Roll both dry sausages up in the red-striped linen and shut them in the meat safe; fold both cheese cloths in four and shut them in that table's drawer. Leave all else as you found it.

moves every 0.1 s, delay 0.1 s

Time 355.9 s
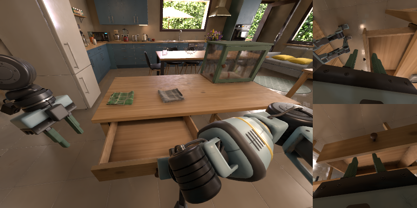C535 R513599298495589546401501487043e587552299 L433570302524597495521500598042e370539250 E492535

R507478527490499499500
R506479529491499499500
R506479530492499498500
R505479529492499499496e504486498
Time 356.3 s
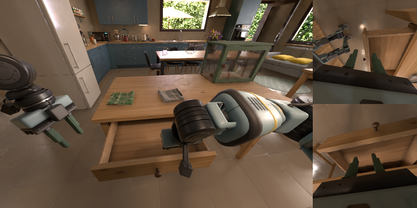C535 R516590310496595532401501486039e594546297 L433570302524597495521500598042e370539250 E492535

R505481525493499499500
R504484521494500499500
R503490515496500499500
R502493510497500500500
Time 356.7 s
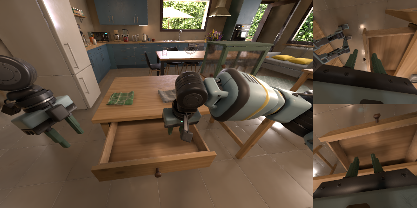C535 R518582320497597522401501485035e595542297 L433571302524597495521500598042e370539250 E492535

R501496505
hold
hold
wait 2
B504499500
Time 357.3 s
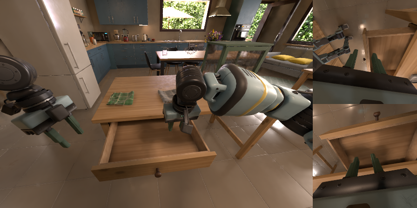C535 R518581322497598521401500485035e595541297 L433571302524597495521500598042e370539250 E492535

B514497500
B527494500
B540491499
B551489499
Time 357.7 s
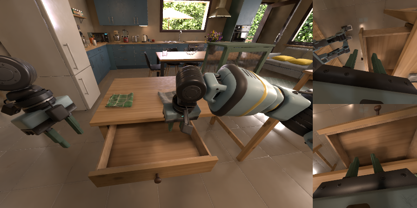C535 R518581322497598521401501485035e594541295 L433570302524597495521500598042e370539248 E492535

B557488499
R500501501 B559487499
B557487499
B551488499
